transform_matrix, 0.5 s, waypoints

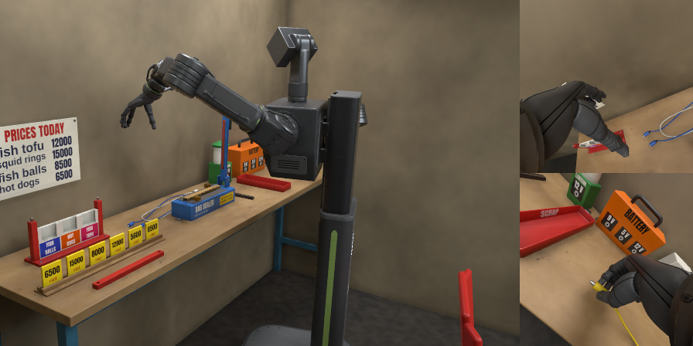R 131 -672 71, -2 7 -100, 99 -17 -3, 7, tips 12 29 104, 20 49 105, 6 49 105, -8 36 48, -18 35 42. L 559 102 354, 0 0 -100, -100 0 0, 81, tips 13 10 103, 18 -89 104, 3 -90 105, -11 -90 102, -24 -88 86. Base. Camera -209 1532 627, 23 -94 -26, -97 -25 4
right matrix: 0.170 0.985 -0.023 0.131 0.984 -0.168 0.066 -0.672 0.061 -0.033 -0.998 0.071; gripper: 0.007; thumb: 0.012 0.029 0.104; index: 0.020 0.049 0.105; middle: 0.006 0.049 0.105; ring: -0.008 0.036 0.048; little: -0.018 0.035 0.042
left matrix: 0.001 -1.000 -0.002 0.559 -1.000 -0.001 0.001 0.102 -0.001 0.002 -1.000 0.354; gripper: 0.081; thumb: 0.013 0.010 0.103; index: 0.018 -0.089 0.104; middle: 0.003 -0.090 0.105; ring: -0.011 -0.090 0.102; little: -0.024 -0.088 0.086
base: 0.000 0.000 0.000

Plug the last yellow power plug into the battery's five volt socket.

right matrix: 0.725 0.684 -0.076 0.185 0.686 -0.707 0.175 -0.755 0.066 -0.179 -0.982 0.121; gripper: 0.000; thumb: 0.017 0.053 0.093; index: 0.018 0.036 0.100; middle: 0.005 0.037 0.100; ring: -0.008 0.035 0.048
left matrix: 0.001 -1.000 -0.002 0.560 -1.000 -0.001 0.001 0.102 -0.001 0.002 -1.000 0.354
